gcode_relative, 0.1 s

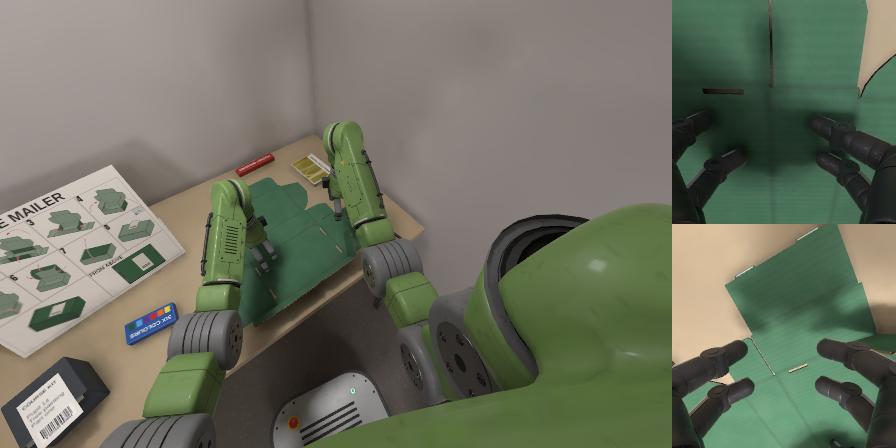R 568 -255 91, 5 0 -100, -98 21 -4, 56, tips 18 -37 138, 18 35 137, -18 35 137, -18 -35 137. L 567 10 12, 0 -6 -100, 98 22 -1, 80, tips 18 28 140, 18 -68 142, -18 -41 143, -18 38 142. Base. Camera 93 -30 718, 54 -24 -81, -41 -91 0

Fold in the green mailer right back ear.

T1 G91 G1 X10.8 Y2.7 Z-2.6 A0.0 B0.7 C-7.1 S51.5
T1 M100 (index) 0.0 -1.4 -0.8
T1 M100 (middle) 0.0 -1.1 -0.7
T1 M100 (ring) 0.0 1.4 -0.7
T2 G91 G1 X-7.5 Y-2.0 Z-1.2 A0.0 B0.0 C0.0 S65.7
T2 M100 (thumb) 0.3 -5.5 -0.8
T2 M100 (index) 0.0 1.8 2.7
T2 M100 (middle) 0.0 6.0 -0.1
T2 M100 (ring) 0.0 -4.5 0.2
